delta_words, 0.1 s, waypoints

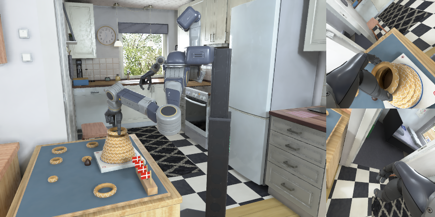R -133 257 1805, -1 100 0, -100 -1 8, 23, tips 15 28 124, 24 66 125, 6 65 125, -10 40 66, -22 39 60. L -233 372 1151, 1 100 0, 33 0 -94, 91, tips 15 7 124, 24 -99 126, 6 -100 125, -10 -43 56, -22 -41 51. Base. Camera 547, 0 22 97, 100 1 0

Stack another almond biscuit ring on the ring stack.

R up 1 close 1t500500500i500500500m500500500r500500499l500500500 L right 2 down 6 close 14t500484503i499508501m500507501r500500500l500500500 B500500500
